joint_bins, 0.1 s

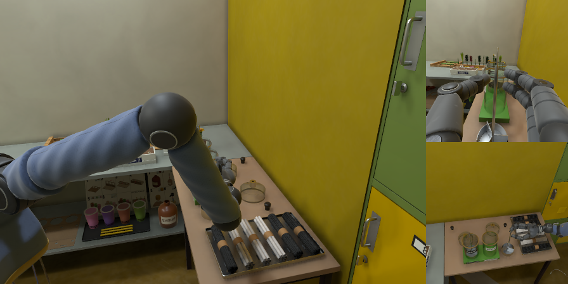R joints -2 120 -57 113 67 23 -170, 614 -621 1017, 81 58 -1, 58 -81 0, 26, tips 0 -25 176, 15 23 178, -15 23 178. Torso joints 533. Base. Camera -431 -1077 1603, 84 36 -39, 39 -92 -2

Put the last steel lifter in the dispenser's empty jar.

128 128 129 128 127 127 128 44 128 128 128 128 128 128 128 128 128 128 128 128 128
